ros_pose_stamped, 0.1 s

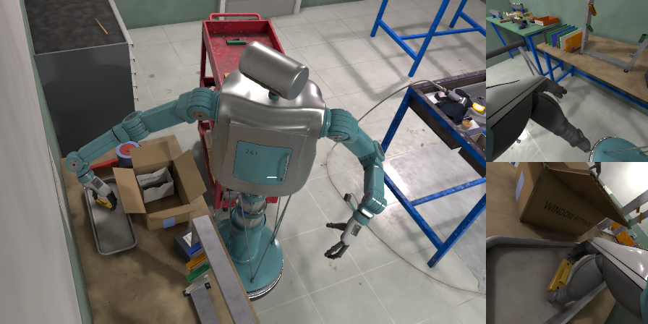R 181 -606 26, 4 0 -100, 35 94 1, 73, tips 15 1 124, 21 88 125, 4 89 125. L 300 290 169, -17 -57 -81, -98 -1 21, 96, tips 15 12 123, 21 -106 124, 4 -106 125. Base. Camera 1226 -86 1526, -68 1 -73, -10 99 11
right_pose: {position: {x: 0.1807, y: -0.6062, z: 0.0261}, orientation: {x: 0.177, y: 0.984, z: 0.003, w: 0.019}}
right_gripper: {position: 0.0726}
right_thumb: {thumb_x: 0.0153, thumb_y: 0.0012, thumb_z: 0.1245}
right_index: {index_x: 0.0214, index_y: 0.0884, index_z: 0.1254}
right_middle: {middle_x: 0.0043, middle_y: 0.0892, middle_z: 0.1250}
left_pose: {position: {x: 0.3003, y: 0.2904, z: 0.1689}, orientation: {x: 0.696, y: -0.647, z: 0.136, w: 0.280}}
left_gripper: {position: 0.0960}
left_thumb: {thumb_x: 0.0152, thumb_y: 0.0120, thumb_z: 0.1231}
left_index: {index_x: 0.0212, index_y: -0.1057, index_z: 0.1242}
left_middle: {middle_x: 0.0041, middle_y: -0.1062, middle_z: 0.1253}
base: {forward: 0.0000, left: 0.0000, turn_left: 0.000}

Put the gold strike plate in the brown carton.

right_pose: {position: {x: 0.1807, y: -0.6076, z: 0.0511}, orientation: {x: 0.177, y: 0.984, z: 0.003, w: 0.019}}
right_gripper: {position: 0.0577}
right_thumb: {thumb_x: 0.0160, thumb_y: 0.0175, thumb_z: 0.1244}
right_index: {index_x: 0.0204, index_y: 0.0765, index_z: 0.1255}
right_middle: {middle_x: 0.0043, middle_y: 0.0853, middle_z: 0.1244}
left_pose: {position: {x: 0.3004, y: 0.2902, z: 0.1688}, orientation: {x: 0.696, y: -0.647, z: 0.136, w: 0.280}}
left_thumb: {thumb_x: 0.0151, thumb_y: 0.0119, thumb_z: 0.1231}
left_index: {index_x: 0.0212, index_y: -0.1056, index_z: 0.1243}
left_middle: {middle_x: 0.0041, middle_y: -0.1061, middle_z: 0.1253}
base: {forward: -0.0001, left: 0.0002, turn_left: 0.000}
